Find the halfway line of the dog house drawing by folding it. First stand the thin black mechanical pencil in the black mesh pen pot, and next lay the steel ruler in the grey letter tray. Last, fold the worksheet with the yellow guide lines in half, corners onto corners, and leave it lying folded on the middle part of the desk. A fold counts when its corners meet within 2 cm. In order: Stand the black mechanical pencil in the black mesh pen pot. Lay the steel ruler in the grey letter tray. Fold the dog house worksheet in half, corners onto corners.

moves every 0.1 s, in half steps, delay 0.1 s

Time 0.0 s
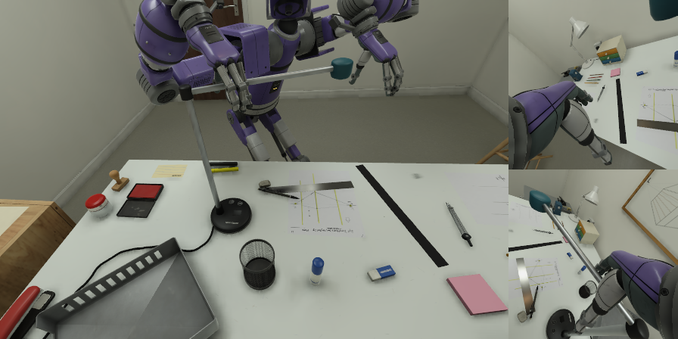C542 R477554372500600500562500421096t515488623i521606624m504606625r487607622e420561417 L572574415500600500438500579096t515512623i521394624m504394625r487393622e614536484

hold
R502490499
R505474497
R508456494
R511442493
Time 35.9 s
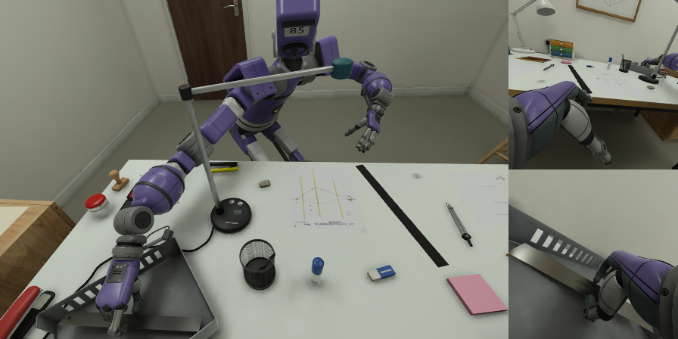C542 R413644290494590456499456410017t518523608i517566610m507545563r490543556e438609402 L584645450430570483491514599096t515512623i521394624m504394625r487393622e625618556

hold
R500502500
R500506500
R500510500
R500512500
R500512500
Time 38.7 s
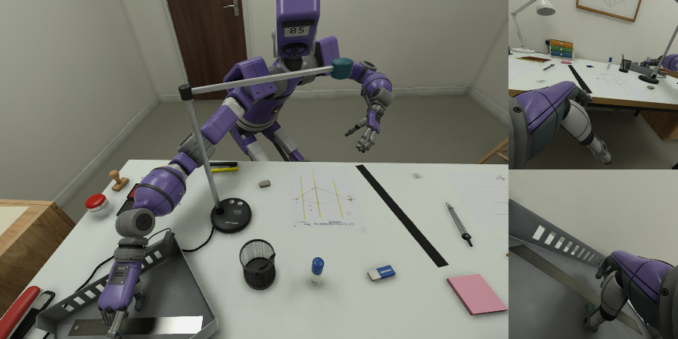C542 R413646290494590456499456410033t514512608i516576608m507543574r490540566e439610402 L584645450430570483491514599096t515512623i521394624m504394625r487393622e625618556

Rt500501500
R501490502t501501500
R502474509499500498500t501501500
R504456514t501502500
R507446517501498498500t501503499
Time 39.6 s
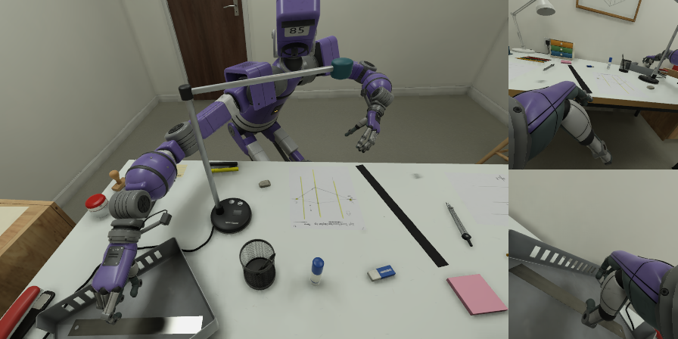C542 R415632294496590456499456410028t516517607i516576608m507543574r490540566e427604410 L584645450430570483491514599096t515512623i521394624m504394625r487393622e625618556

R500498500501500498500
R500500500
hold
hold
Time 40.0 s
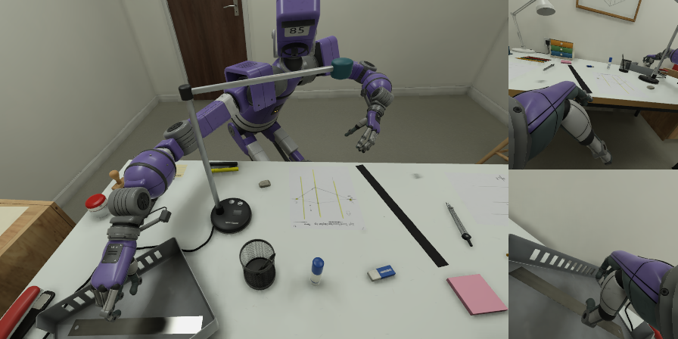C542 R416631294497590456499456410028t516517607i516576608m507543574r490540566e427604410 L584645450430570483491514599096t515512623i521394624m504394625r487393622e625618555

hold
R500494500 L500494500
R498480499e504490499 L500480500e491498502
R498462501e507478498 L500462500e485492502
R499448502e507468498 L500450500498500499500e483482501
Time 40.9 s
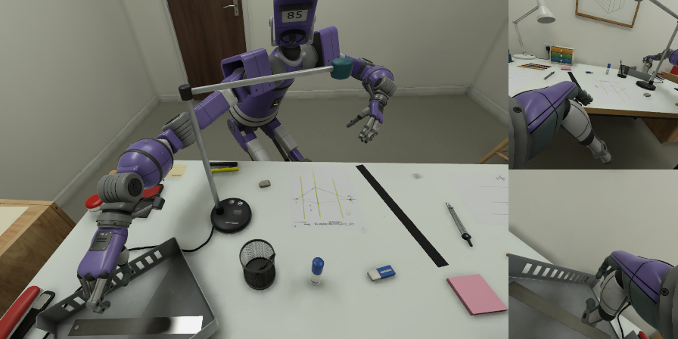C542 R415617294497590456499456410028t516517607i516576608m507543574r490540566e429594409 L584631450431570483491515598096t515512623i521394624m504394625r487393622e621612556

R500464500e507468498 L500462500e490476497
R500464500e507466498 L500462500e490476497
R500458500e507464498 L500458500e490474497
R500462500e509466497 L500462500e491476495
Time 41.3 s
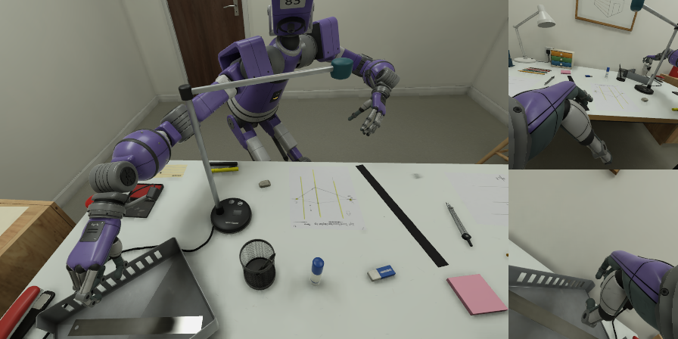C542 R415610294497590456499456410028t516517607i516576608m507543574r490540566e431587409 L584624450430570483491515598096t515512623i521394624m504394625r487393622e619607555

R501474498e509470497 L500472500502500501500e489482497
R501488498e509482497 Le489494497
hold
hold
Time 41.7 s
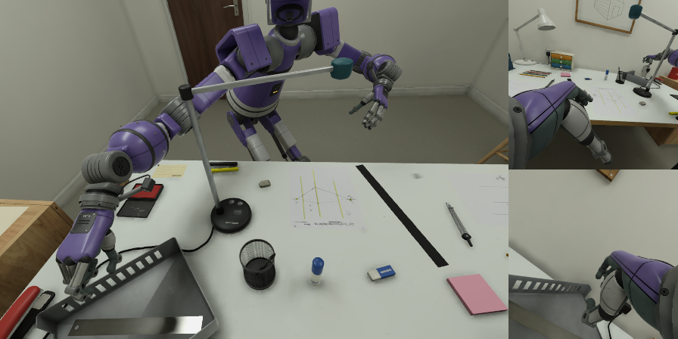C542 R416606294497590456499456410028t516517607i516576608m507543574r490540566e432583408 L584619450430570483491514599096t515512623i521394624m504394625r487393622e617605555

hold
hold
R501502519502498499500t500499500i500502500
R505508539507498496500t499493508i499507508
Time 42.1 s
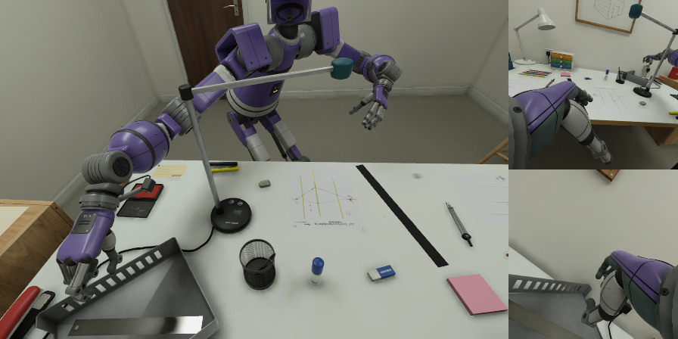C542 R416606294497590456499456410028t516517607i516576608m507543574r490540566e431584410 L584619450430570483491514599096t515512623i521394624m504394625r487393622e617605555

R507514561512496493500t499489513i499513516e457530548
R509518574516496490500t499485515i500515515
R509524588518496489500t498484510i500514508
R508526600519496487500t502489504
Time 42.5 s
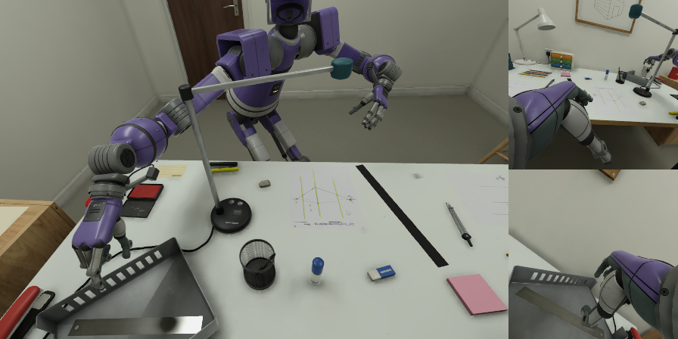C542 R418609307503593464499464407050t515503622i515593624m507543574r490540566e423592420 L584619450430570483491514599096t515512623i521394624m504394625r487393622e617605555

R508528605520496487500t501496501
R508528605520496487500t500498500i500501500
R509526603521494485500
R510528605521494485500
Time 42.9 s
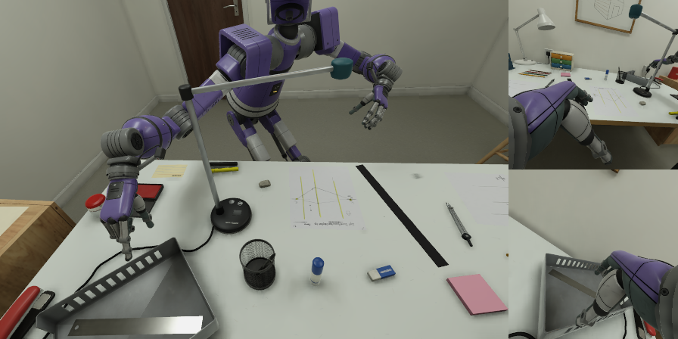C542 R420614329512596476499476403061t515495625i515599625m507543574r490540566e420604433 L584619450430570483491514599096t515512623i521394624m504394625r487393622e617605555

R513528604523494486500
R518528601522494488500
R525524599524496490500
R535522600525496493500
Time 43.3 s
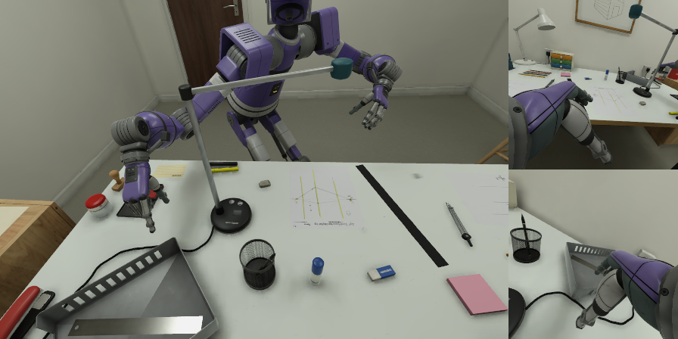C542 R424619350521597490500489401062t515494624i515599625m507543574r490540566e420611445 L584619450430570483491514599096t515512623i521394624m504394625r487393622e617605555

R546520597528498498500
R552518593527498500500
R555516594529498500500
R555514594529498500500
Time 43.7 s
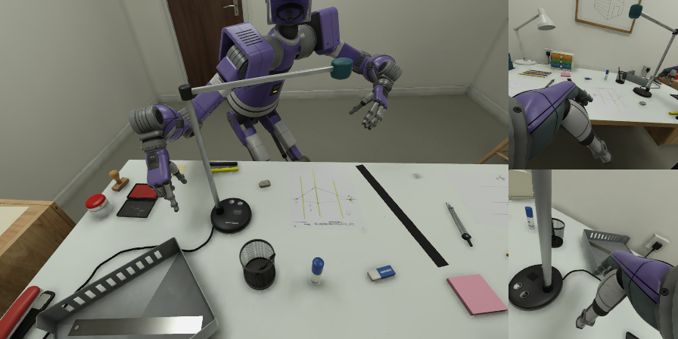C542 R433623371522597507501507400062t515494624i515599625m507543574r490540566e419614455 L584619450430570483491514599096t515512623i521394624m504394625r487393622e617605555

R554516591527498500500e481484544
R555516587527498502500e463462554
R568516579525498501500e464456537
R582516560523500501500e481476509
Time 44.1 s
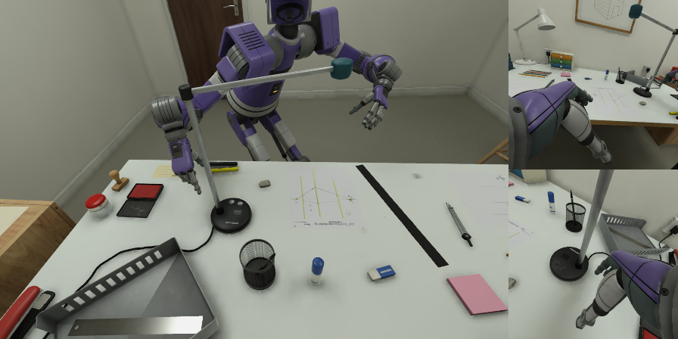C542 R446626391520594526501527404062t515494624i515599625m507543574r490540566e414609464 L584619450430570483491514599096t515512623i521394624m504394625r487393622e617605555

R596516527515500500500
R603514497508498500500
R608512480
R608512474
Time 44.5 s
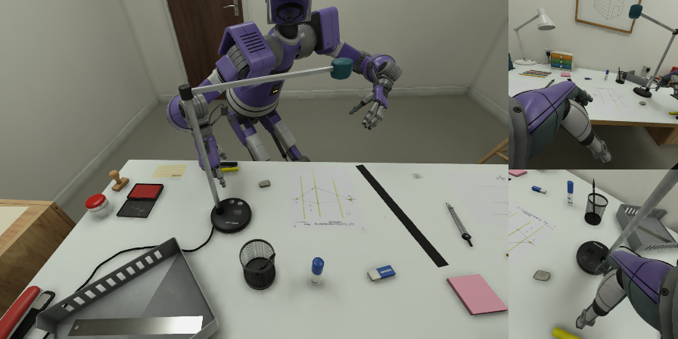C542 R464628394519592533501534406062t515494624i515599625m507543574r490540566e414606454 L584619450430570483491514599096t515512623i521394624m504394625r487393622e617605555

R609512472498502499500
R608512474494502500500
R608514480485504502500
R608516486477506501500e532468415
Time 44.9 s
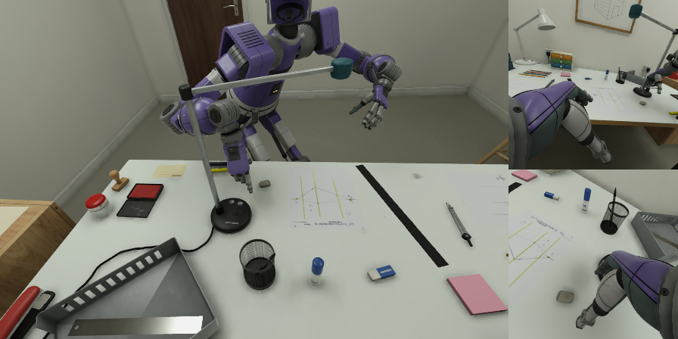C542 R486631388518593531500532405062t515494624i515599625m507543574r490540566e417599435 L584619450430570483491514599096t515512623i521394624m504394625r487393622e617605555

R600516492473506500500e543490427
R593516495471508500500e558516438
R585516496471508500500e568542454
R578514496473506500500
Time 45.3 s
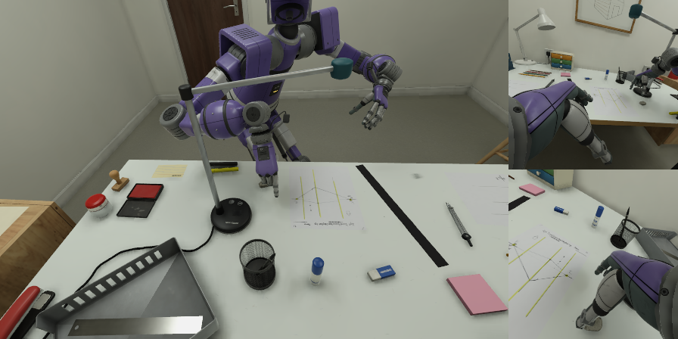C542 R505635386517598512494514401062t515494624i515599625m507543574r490540566e428600421 L584619450430570483491514599096t515512623i521394624m504394625r487393622e617605555

R563512500479504500500
R546508501485504500500
R527506500490502499500
R511502499
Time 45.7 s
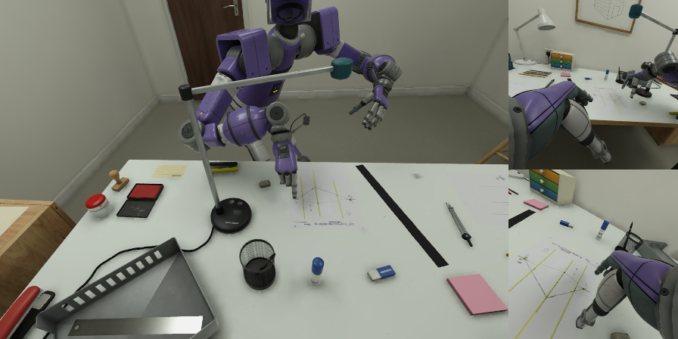C542 R517637385517599498491500400062t515494624i515599625m507543574r490540566e439610418 L584619450430570483491514599096t515512623i521394624m504394625r487393622e617605555

hold
hold
hold
Li499500500m500510500r500504501
Li497500500m500534493r500524499
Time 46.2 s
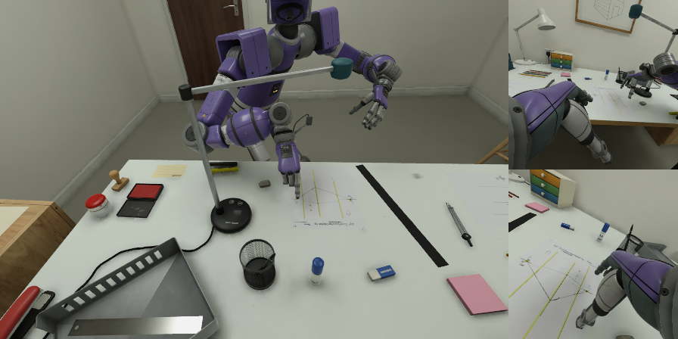C542 R518637384517599497491498400062t515494624i515599625m507543574r490540566e439610418 L584619450430570483491514599096t515512623i520394624m504401625r488396622e617605555

Li495500500m501555471r501558481
Li495500500m502548457r502559455
Lm502526462r503537450
hold
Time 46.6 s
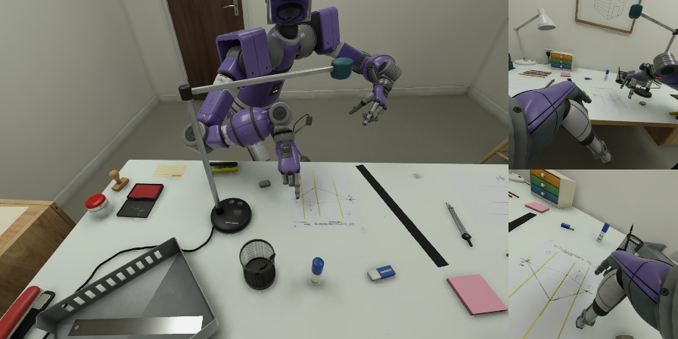C542 R518637384517599497491499400062t515494624i515599625m507543574r490540566e439610418 L584619450430570483491514599072t515512623i515395624m506456581r490461575e617605555

Lm500502493r501500486
Lm500500495
Lr500499497
hold
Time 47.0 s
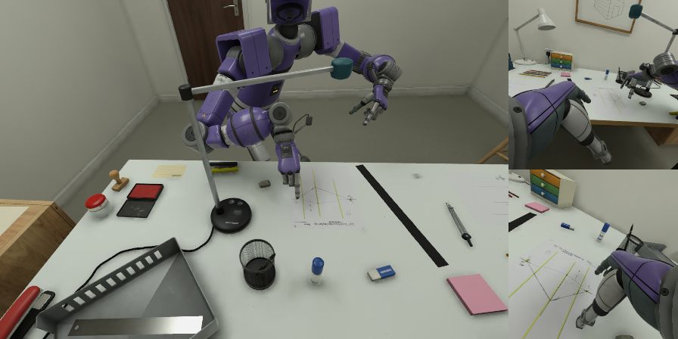C542 R518637384517599497491499400062t515494624i515599625m507543574r490540566e439610418 L584619450430570483491514599072t515512623i515395624m506456575r490460567e617605555

hold
R501514502 L489514497501494502500t500497501i500508502
R501526502502500501500 L476528491503488503500t500492502i500514502
R501536502 L462544487505482506500t500489501i500516501
R502534501502500499500 L455552484507478506500t500488500i500512500
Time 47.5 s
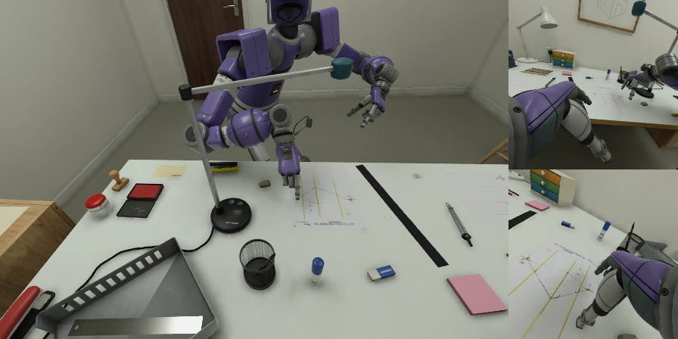C542 R518641385517599498491499400062t515494624i515599625m507543574r490540566e439611420 L580624448430569480483512598057t515505625i515408626m506456574r490460566e615607555

R501530502 L443566483508474509500t500490500i500511500
R499520502 L437570481508472509500t500489500i500512500
R500512500 L435570479508470509500t500488500i500512500
L445562481506472508500t500489500i500512500
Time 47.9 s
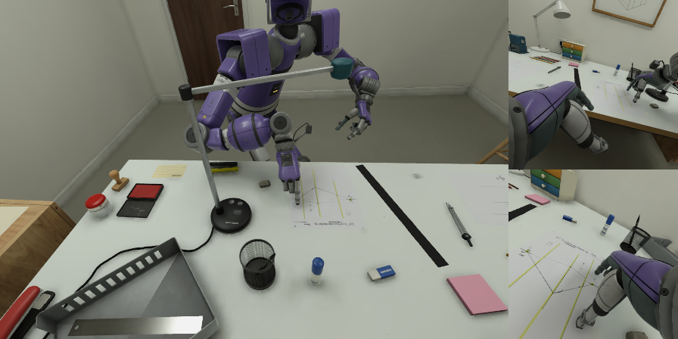C542 R518646385517598499491500400062t515494624i515599625m507543574r490540566e438613422 L568638444431566470464505593036t515491625i515423626m506456574r490460566e605619555

L455552484505476506500t500490500i500512500
L468540488505482504500t499491500i500512500
L481524492t500490500i500506500
Lt500489500i500505500
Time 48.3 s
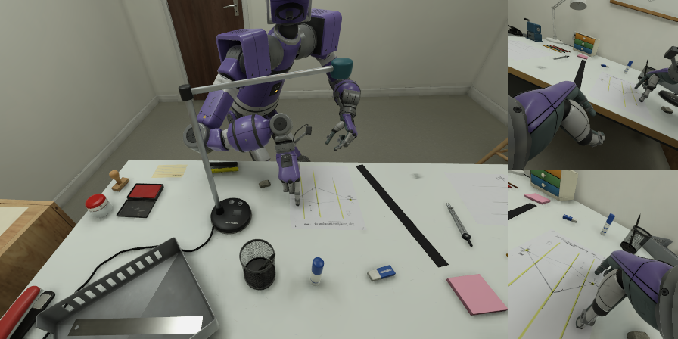C542 R518646385517598499491500400062t515494624i515599625m507543574r490540566e438613422 L561646441433564463453500588017t515479625i515437626m506457574r490460566e593629554

Li500502500
Lt501492498i502511497m500500499r500500499
Lt500498500i500501500m500499500r499500500
R500504500 Lt500496499i500503499m500500499r499500500
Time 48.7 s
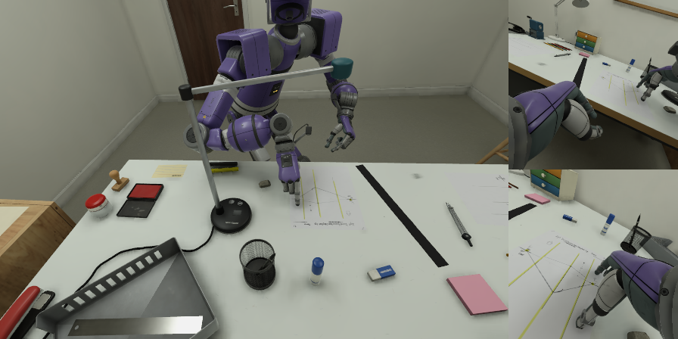C542 R518646385517598499491500400062t515494624i515599625m507543574r490540566e438613422 L561646441433564463453500588004t516469624i516443624m506456574r490460566e592629554

R500508500 Lt500489497i501508497m500500498r500500498
R500510500 Lt500501500i500498500m500501500r501500500
R500510500 Lt500502501i499494501m500500501
R500510500 Li499492502
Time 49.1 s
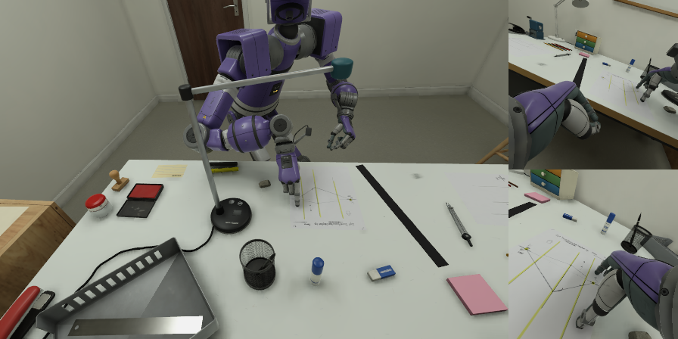C542 R518647385517598498491500400063t515494624i515599625m507543574r490540566e438613422 L561646441433565463453501588002t515467624i516442624m506457574r490460565e593629554

R500500500t500501500
hold
hold
hold
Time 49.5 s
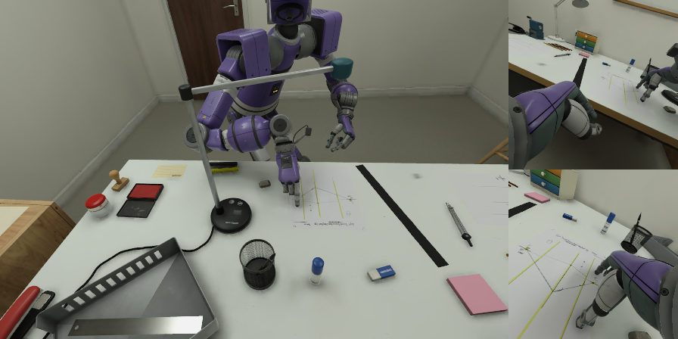C542 R518647385517598499491500400062t515494624i515600625m507543574r490540566e438613422 L561646441433565464453501588005t515468624i516439625m506456574r490460566e593629554

hold
hold
Ri500499500
R500502500
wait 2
Rt500499500i500501500
R501504502500496500500t500496499i501503499
R501504504500490500500t500495499i501504499
R500504506500482500500t500495499
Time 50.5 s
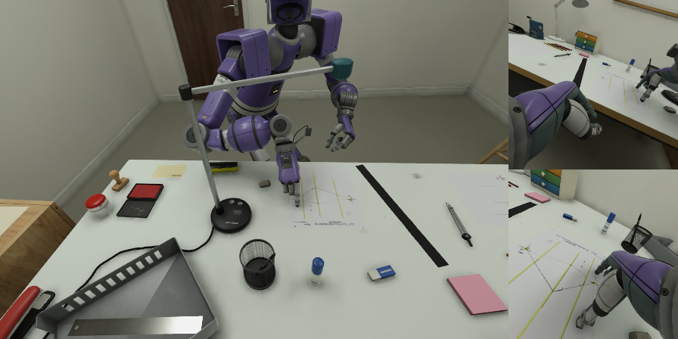C542 R518647385517598499494500400065t516493624i516601625m507543574r490540566e437612422 L561646441433565464453501588005t515468624i516439625m506456574r490460566e593629554

R498504506500478500500t499495499i500503499
R498504506500476500500
R500504508500476500500i499500500
R500504508500476500500i500498501
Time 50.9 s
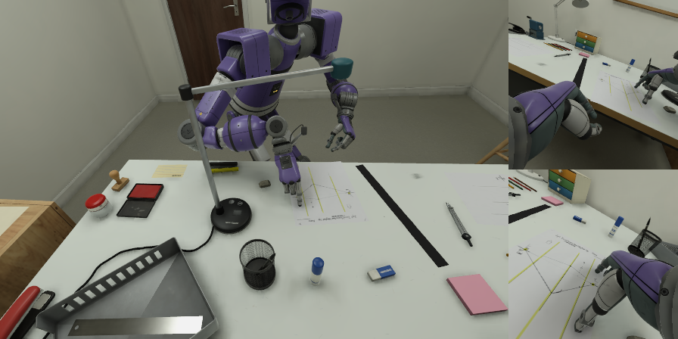C542 R518647386518598502508500400069t516489624i516604624m507543574r490540566e432607422 L561646441433564464453501588005t515468624i516439625m506456574r490460566e593629554

R498504508500476500500t498499499i500496501
R498504508500476500500i500495501
R500504508502476501500t498500499i500494501
R500504508502476501500t499501500i500493502
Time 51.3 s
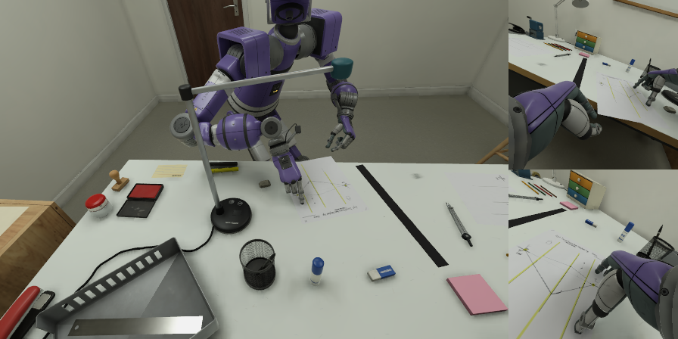C542 R518647388517598504525500403069t515488623i515601624m507543574r490540566e428601421 L561646441433565464453501588005t515468624i516439625m506456574r490460566e593629554

R500506506500476500500t500502500i501493502
R500506508502476501500t501502501i501493502
R500506508502478501500i501492502
R498506506502482501500
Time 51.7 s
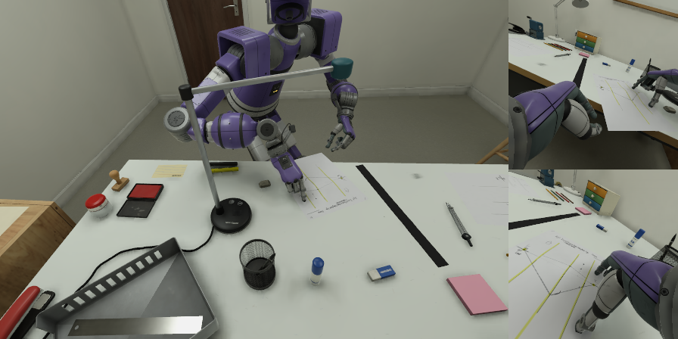C542 R518647389516598506542499409065t515490623i515597626m507543574r490540566e425596421 L561646441433565464453501588005t515468624i516439625m506456574r490460566e593629554

R498506506502488501500t500501501i501493502
R499506504503492503500i501494501
hold
Ri501496500
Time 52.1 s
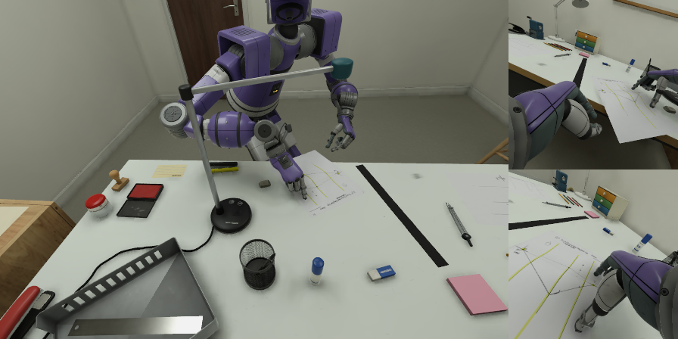C542 R518647390515599507547499412064t515490624i516594627m507543574r490540566e424593420 L561646441433565464453501588005t515468624i516439625m506456574r490460566e593629554

R497508503502500501500
Ri500497501
hold
Ri500496501
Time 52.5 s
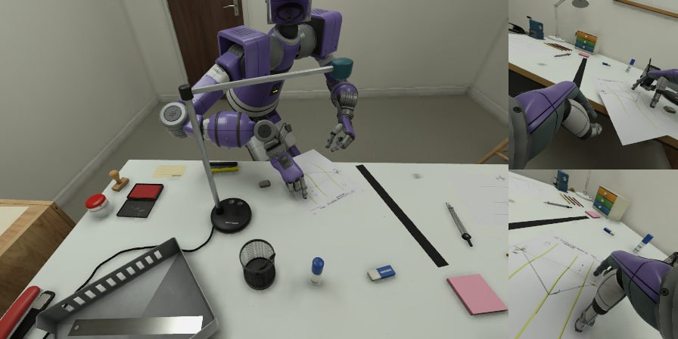C542 R518647390516598507547499412064t515490624i516595627m507543574r490540566e424593420 L561646441433565463453501588005t515468624i516439625m506456574r490460566e593629554

hold
R500500500500500500500i500497500
R500498500502500501500t500497499i500501499
R500496500i500503499
R498494499503500503500i499509498
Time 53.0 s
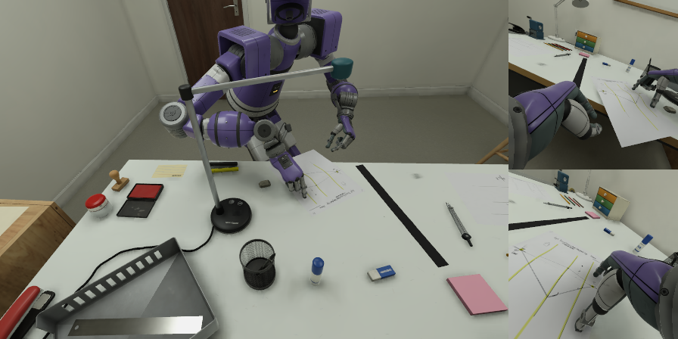C542 R518647390516598508547500412064t515489623i516594626m507543574r490540566e424593420 L561646441433565464453501588005t515468624i516439625m506456574r490460566e593629554

Ri499510498
R500498500i500508498
Ri500504499
hold
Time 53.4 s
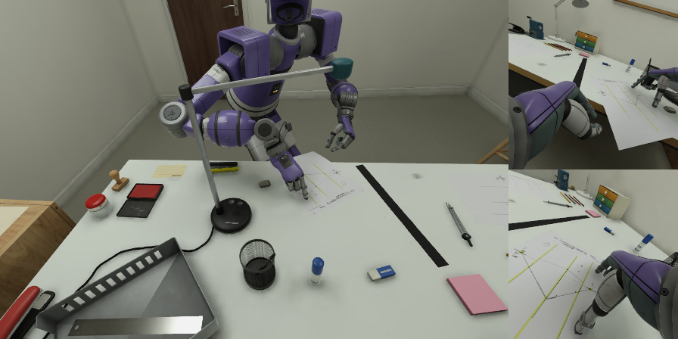C542 R518646390515599509547501412071t515488623i515604624m507543574r490540566e424592419 L561646441433565464453501588005t515468624i516439625m506456574r490460566e593629554

hold
hold
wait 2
R500504500
R500506500
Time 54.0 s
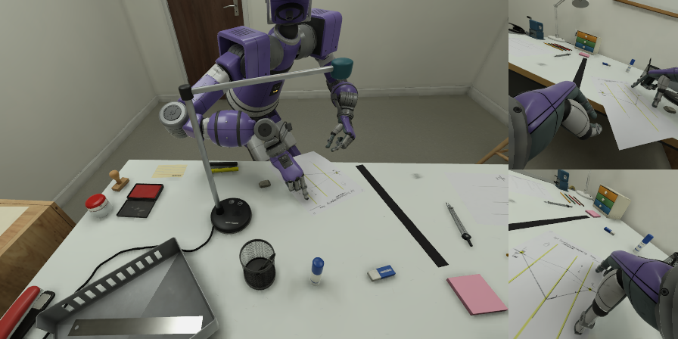C542 R518646390515599509547501412072t515488623i515605624m507543574r490540566e424592420 L561646441433565464453501588005t515468624i516439625m506456574r490460566e593629554

R500508500
R500506500
hold
hold
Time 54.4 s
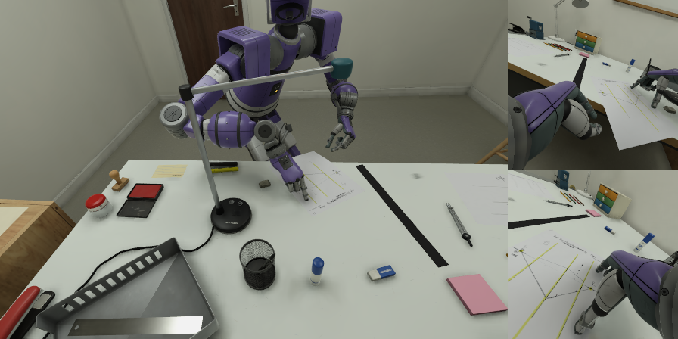C542 R518647390515599509547501412072t515488623i515606624m507543574r490540566e424593420 L561646441433565464453501588005t515468624i516439625m506456574r490460566e593629554

R499502502498500499500 L493514494500502500500
L486530485
R500502500 L474540476500504500500
L463540470
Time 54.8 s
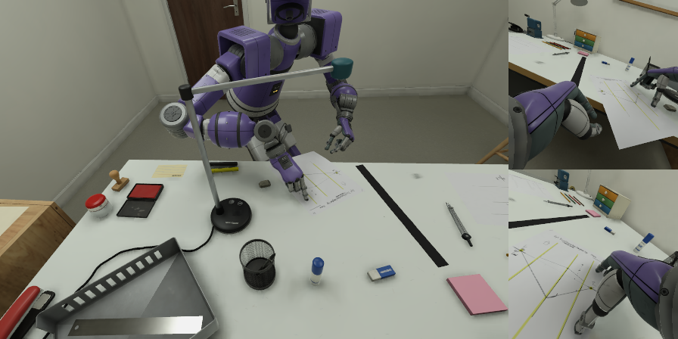C542 R518647390515599508547500412072t515488623i515606624m507543574r490540566e424593420 L559650440432564464454501589005t515468624i516439625m506456574r490460566e590631552

L453528469
L448514470498502499500
Rt500501500 L453504476
L466498481500500500500
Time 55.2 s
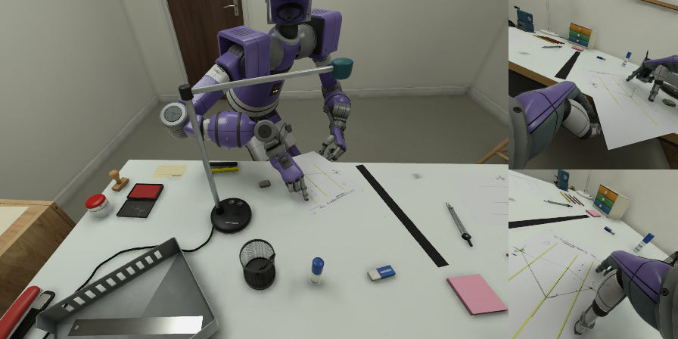C542 R518648390515599508547500412072t515487623i515606624m507543574r490540566e424593420 L548655433432564465456501590005t515468624i516439625m506456574r490460566e582637545

L481488492
L493474496
L499462498
L499456498
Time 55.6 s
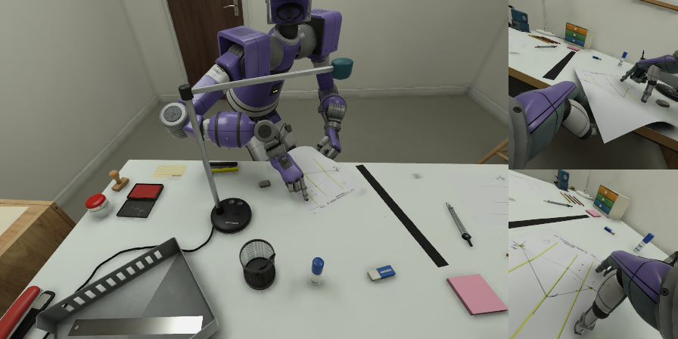C542 R518648390515599508547500412072t515487623i515606624m507543574r490540566e424593420 L545652432432564465455501589005t515468624i516439625m506456574r490460566e580638543

L498458499
Rt499502500 L500468500
L500482500
hold
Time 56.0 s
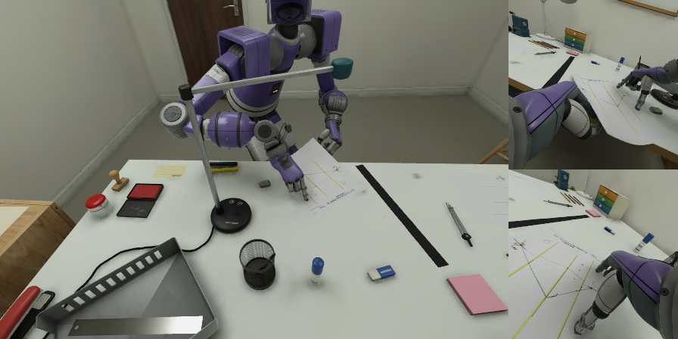C542 R518648390515599508547500412071t515488622i515606624m507543574r490540566e424593420 L545644432432564465455501589005t515468624i516439625m506456574r490460566e580638541

Rt500502500
Rt500503500
Rt500503501
hold
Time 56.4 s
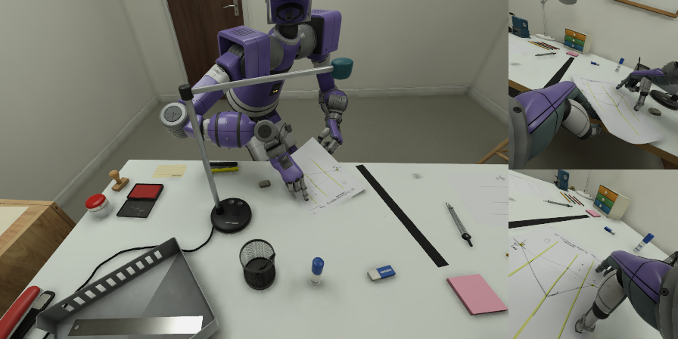C542 R518648390515599508547500412069t515490622i515606624m507543574r490540566e424593420 L545644432432564465455501589005t515468624i516439625m506456574r490460566e580638541

hold
Rt501502500
hold
hold
hold
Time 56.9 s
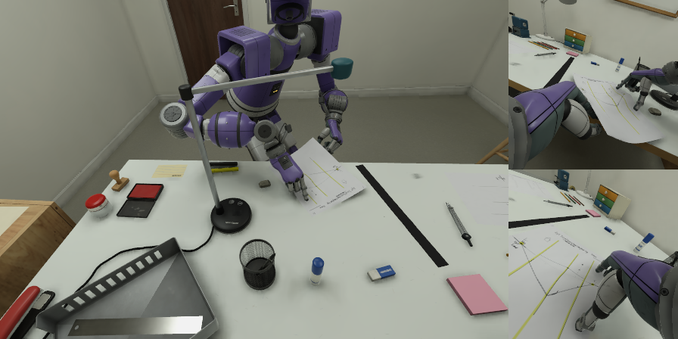C542 R518648390515599508547500412068t515491623i515606624m507543574r490540566e424593420 L545644432432564465455501589005t515468624i516439625m506456574r490460566e580638541

hold
Ri500499500
hold
hold
hold
